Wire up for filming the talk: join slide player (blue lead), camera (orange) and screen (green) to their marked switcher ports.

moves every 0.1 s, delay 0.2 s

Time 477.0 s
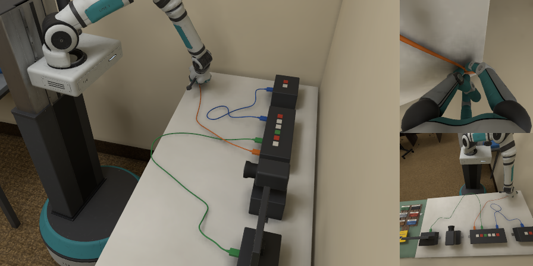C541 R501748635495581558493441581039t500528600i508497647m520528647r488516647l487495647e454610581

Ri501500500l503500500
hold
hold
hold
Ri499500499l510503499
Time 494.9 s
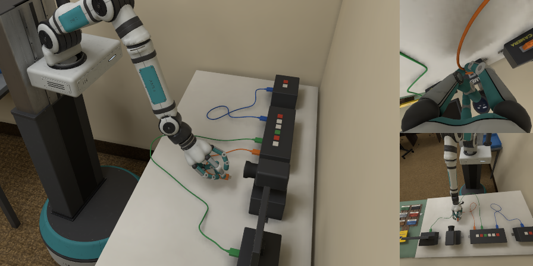C541 R517738468562576481573435481049t500528600i507497646m520528647r480528647l490497646e439601510

R520502491
R518502495499500500500
R516502496
R513501497
R507500498
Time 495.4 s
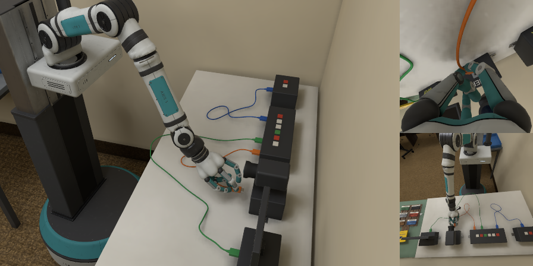C541 R528741459563576480573435482049t500528600i507497646m520528647r480528647l490497646e442610506

hold
hold
hold
hold
hold
R499499501
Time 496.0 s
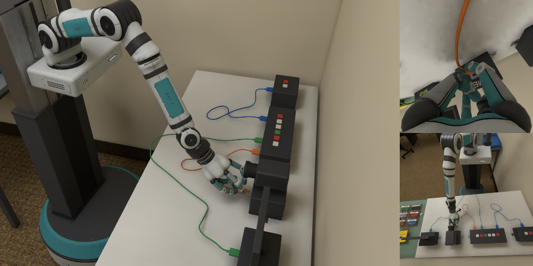C541 R531742458562576480573435482049t500528600i507497646m520528647r480528647l490497646e443612506

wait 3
R501495499499500499500
R502492497
R502494498499499499500
R502498499
R502499499
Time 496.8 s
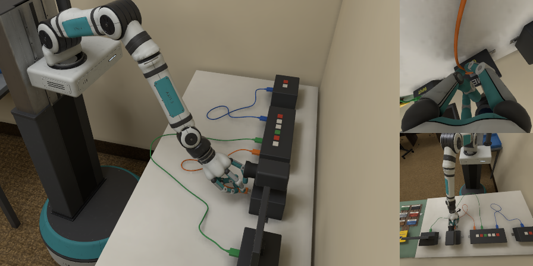C541 R532740457563575480573434483049t500528600i507497646m520528647r480528647l490497646e443612506

R503499499
R503499500
R502499500
R503498499i498502499l505502499
R504498499i497504498l509505497
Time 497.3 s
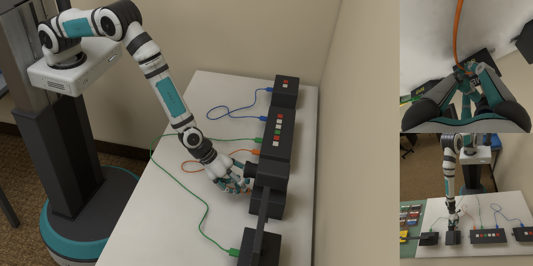C541 R534740456564575480573433483049t500528600i507496646m520528647r480528647l490496647e443613506

Ri495507496l512507495
Ri492510493l515510492
Ri488511491l516513489
Ri484510488l515513487
hold
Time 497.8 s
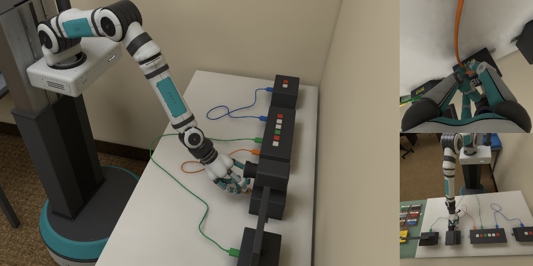C541 R534740456563575480573434483049t500528600i511498648m520528647r480528647l493497647e444613506

hold
hold
R504497498500500497500i491493498l501496499
R504497497499500495500i487489497l501493499
R505498497498500494500i484488495l502493498
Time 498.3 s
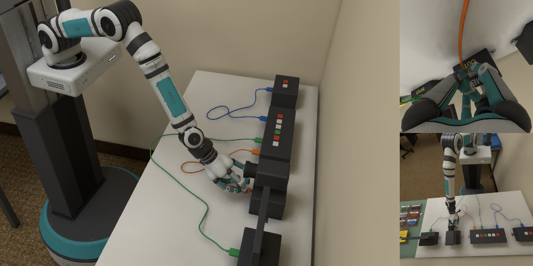C541 R534740456563575480573434483049t500528600i511502646m520528647r480528647l494500646e444613506

R504499497498500494500i482495492l507499496
R504498498498500494500i483504489l512508492
R503498498499500494500i487513489l515512491
R504498498499500495500
Ri501517496
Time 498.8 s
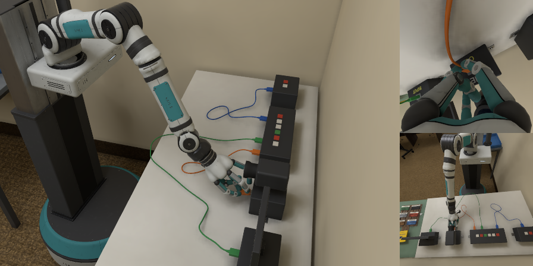C541 R536740456570568478567427485049t500528600i505488647m520528647r480528647l488489648e444615505

Ri500520494
Ri497520493
Ri492521490
Ri487522488
Ri487522489
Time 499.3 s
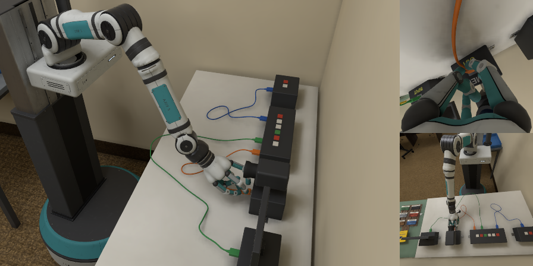C541 R535741456571567478565426485049t500528600i511494647m520528647r480528647l493494646e444616505

hold
hold
R507492497
R507491497499500497500
R508491496499500496500
R508491495498500496500
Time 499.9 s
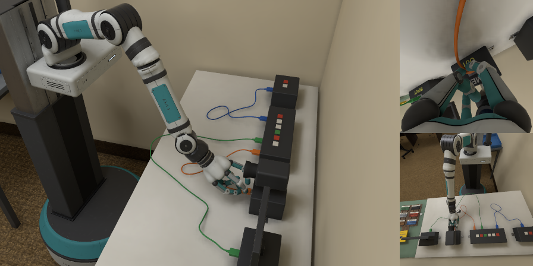C541 R535741456571567478566426485049t500528600i510497647m520528647r480528647l492497646e444615505

R509492495498501496500
Ri494500498
Ri491498497
Ri487498496
Ri484501493
